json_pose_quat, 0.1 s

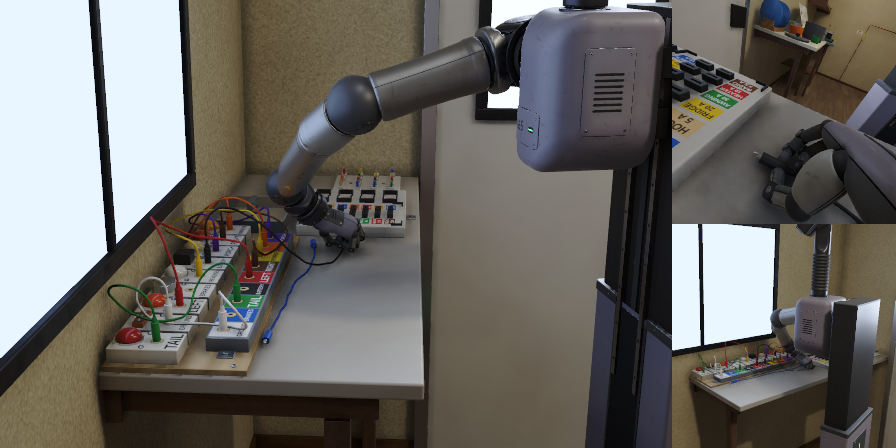R 312 -458 -7, -13 -50 -86, -96 26 0, 1, tips 15 28 90, 17 47 91, 6 36 58, -8 34 52. Base. Camera 586 1248 543, -14 -95 -28, -99 15 0
{"arm": {"position": [0.312, -0.458, -0.007], "rotation": [0.212, 0.585, -0.766, 0.162], "gripper": 0.001, "thumb": [0.015, 0.028, 0.090], "index": [0.017, 0.047, 0.091], "middle": [0.006, 0.036, 0.058], "ring": [-0.008, 0.034, 0.052]}, "base": [0.000, 0.000, 0.000]}

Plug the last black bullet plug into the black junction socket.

{"arm": {"position": [0.315, -0.455, 0.038], "rotation": [0.205, 0.580, -0.771, 0.164], "gripper": 0.000, "thumb": [0.015, 0.032, 0.088], "index": [0.017, 0.043, 0.089], "middle": [0.006, 0.036, 0.055], "ring": [-0.008, 0.034, 0.050]}}
